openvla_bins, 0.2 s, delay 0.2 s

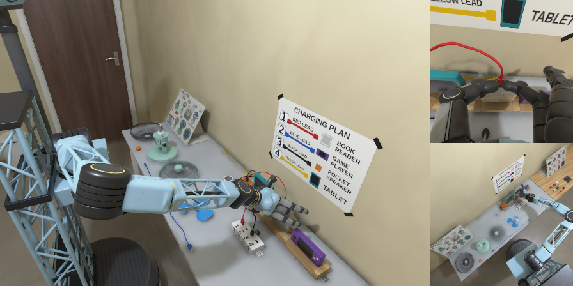R 291 252 1079, 76 25 59, 47 42 -78, 5, tips 0 -17 158, 30 94 176, 0 12 162, -30 95 176. Base. Camera 940, 2 -86 -52

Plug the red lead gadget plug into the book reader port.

127 129 128 128 128 128 0 128 128 128 128 128 128 128 128 128 128 128 128 128 128 128
